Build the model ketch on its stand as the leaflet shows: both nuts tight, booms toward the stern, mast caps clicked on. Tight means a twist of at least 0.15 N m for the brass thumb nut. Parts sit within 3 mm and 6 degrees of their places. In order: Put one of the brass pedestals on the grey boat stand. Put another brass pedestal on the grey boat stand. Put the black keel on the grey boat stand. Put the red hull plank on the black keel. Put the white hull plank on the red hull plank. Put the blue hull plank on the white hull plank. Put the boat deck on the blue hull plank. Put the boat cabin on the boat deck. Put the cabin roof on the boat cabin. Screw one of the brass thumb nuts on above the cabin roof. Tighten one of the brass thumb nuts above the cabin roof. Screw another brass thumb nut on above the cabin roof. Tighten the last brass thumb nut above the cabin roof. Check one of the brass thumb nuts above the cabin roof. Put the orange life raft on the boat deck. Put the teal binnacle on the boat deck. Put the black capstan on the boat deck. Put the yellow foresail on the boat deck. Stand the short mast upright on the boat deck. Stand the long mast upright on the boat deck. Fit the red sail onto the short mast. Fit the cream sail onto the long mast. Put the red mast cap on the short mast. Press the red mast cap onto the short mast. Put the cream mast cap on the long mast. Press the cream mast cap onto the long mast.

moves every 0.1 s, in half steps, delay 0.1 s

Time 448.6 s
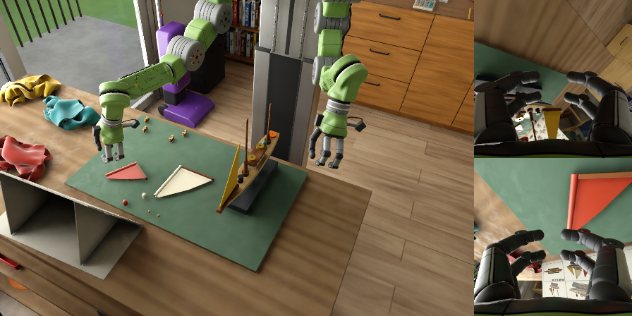C543 R397713478481598501555511417023t518480631i518519630m482519630r482480631e456652539 L558682439480590462509463408037t519527631i518474631m482474631r482526631e575663530

R547530509478496452500
R536518506484498467500
R526512504488498478500
R515504503
R507502502499500496500
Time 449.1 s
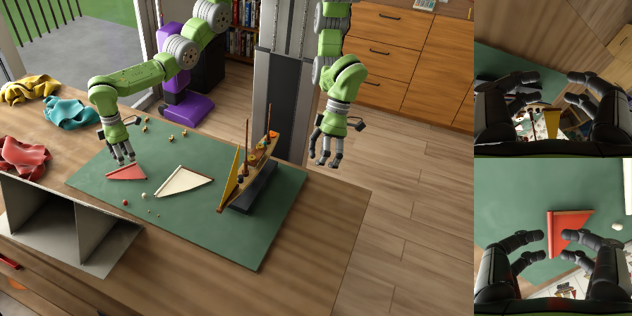C543 R406718479509599487556485419023t518480631i518519630m482519630r482480631e453654544 L558682439481590462509463408037t519527631i518474631m482474631r482526631e575663530

hold
R500498502
hold
hold
R502516501
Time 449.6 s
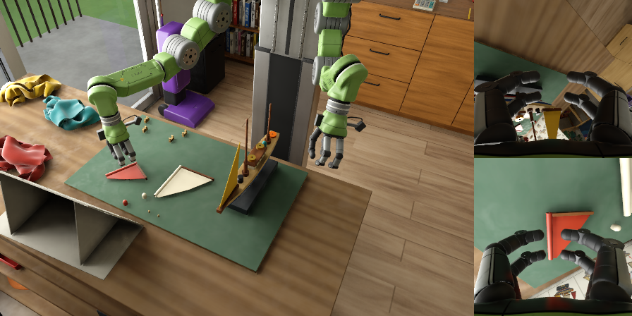C543 R406718479509599488556485419023t518480631i518519630m482519630r482480631e453654544 L558682439481590462509463408037t519527631i518474631m482474631r482526631e575663530

R502534501498502500500
R502538501
R502536501
R500528502
R500518502
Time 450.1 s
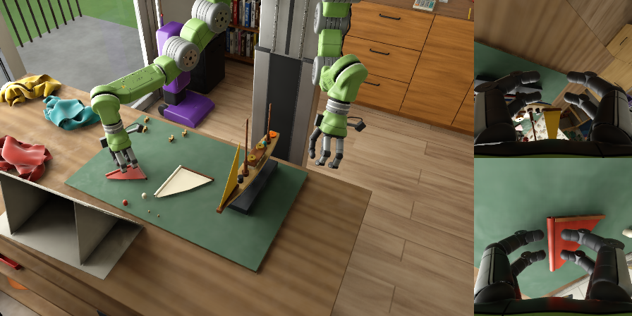C543 R407728478509599487555484418023t518480631i518519630m482519630r482480631e453655543 L558682439481590462509463408037t519527631i518474631m482474631r482526631e575663530

R503508503
hold
hold
R500500502i500501501m500501501
Rt500503500i500498501m500498501r500503500
Rt500505500i500496501m500496501r500505500
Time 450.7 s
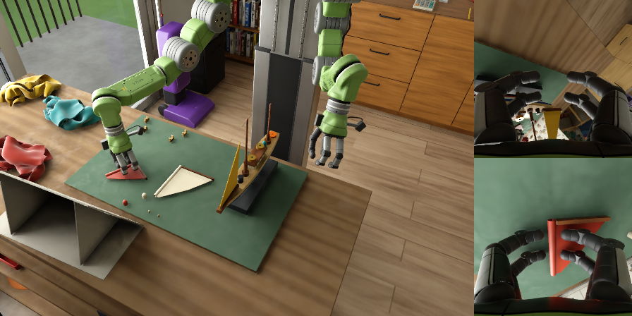C543 R407729479509599487555484418022t518481631i518519630m482519630r482481631e453656543 L558682439480590462509463408037t519527631i518474631m482474631r482526631e575663530

Rt500505500i500495500m500495500r500505500
Rt500504500i500495500m500495500r500505500
Rt500503500i500495500m500495500r500505500
Rt500503500i500495500m500495500r500505500
Rt500503500i500495500m500495500r500505500
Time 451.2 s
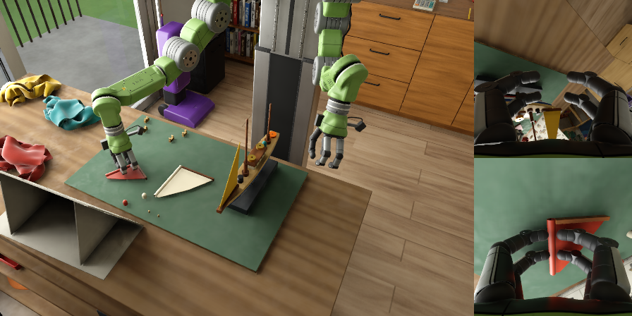C543 R407728479509599487555484418008t518487631i518512630m482512630r482488631e453656543 L558682439480590462509463408037t519527631i518474631m482474631r482526631e575663530

Rt500504500i500495501m500495501r500500499
Rt500499499i500500501m500498500r500499499
Rt500502498i500497498m500497498r500506497
Rt500505496i500493495m500493495r500510495
Rt500507496i500491494m500491494r500513494
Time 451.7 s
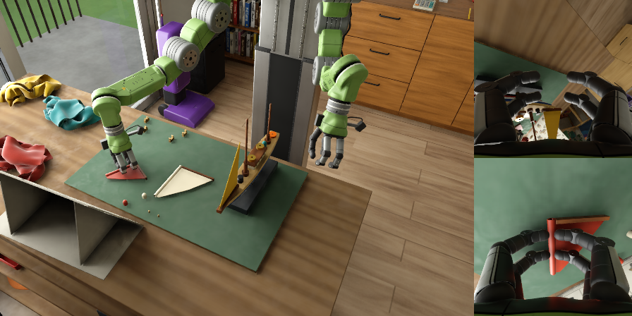C543 R406728479509599487555484418006t518488630i518510630m482510630r482488631e453656543 L558682439480590462509463408037t519527631i518474631m482474631r482526631e575663530

hold
Rm500490494
hold
Ri500490494
hold
R502498501
R502480501502500501500
R500454498503496505500
R495430487513486521500
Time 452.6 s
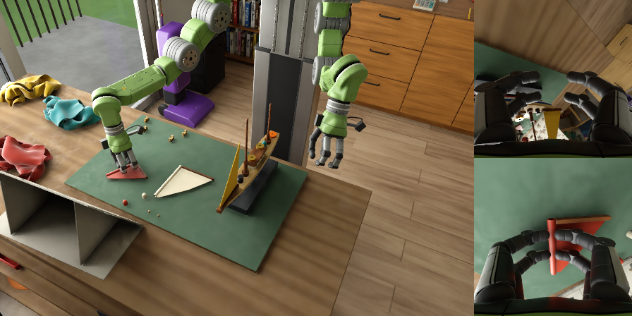C543 R406724478507599488556486418006t518488631i518510630m482510630r482489631e454655543 L558682439481590462509463408037t519527631i518474631m482474631r482526631e575663530

R493414479525478537500
R494402477533476550500
R499396478535474557500
R506394484537476561500
R511394493538480565500
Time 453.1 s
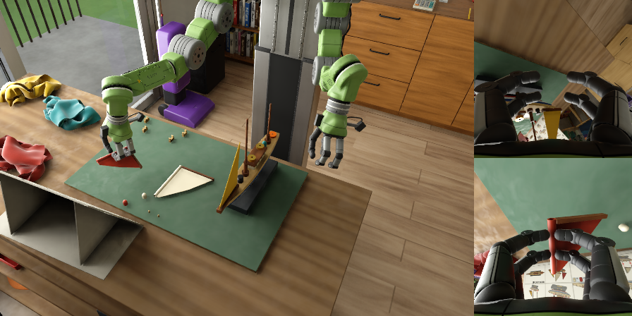C543 R404698474462592512567536436006t518489631i518510630m482510630r482489631e463648534 L558682439481590462509463408037t519527631i518474631m482474631r482526631e575663530

R515398503539482569500
R518400508538484571500
R522404513538486571500
R525408517540488571500
R527412518540492573500
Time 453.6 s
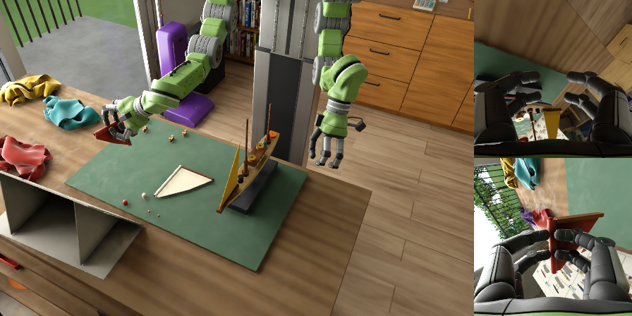C543 R407673476418550527539584463006t518489631i518510630m482510630r482489632e478649535 L558682439481590462509463408037t519527631i518474631m482474631r482526631e575663530

R531412519540494573500
R540414521542496572500
R546416520540500573500
R552418520540504573500
R559420521540508573500
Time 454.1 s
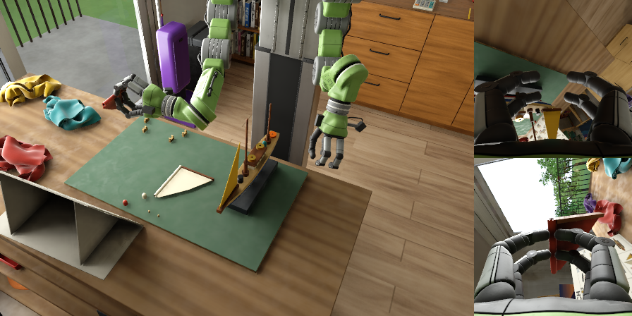C543 R417648481406479529478598499006t518489631i518510630m482510630r482489632e484654540 L558682439480590462509463408037t519527631i518474631m482474631r482526631e575663530

R567424521538514571500
R575428519536520572500
R582432517532526572500
R589440518528530573500
R596448516524534572500e484512512 Le500502498
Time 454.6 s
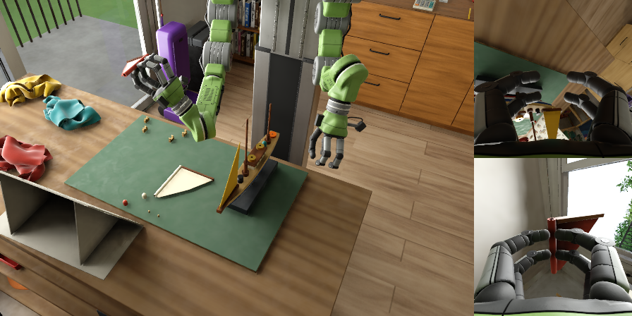C543 R438627485445420524428560535006t518489631i518510630m482510630r482489632e483660546 L558682439480590462509463408037t519527631i518474631m482474631r482526631e575663530

R601456517519538571500
R606466513513540569500
R610478510506540568500
R613490509503542569500
R613500507498542568500
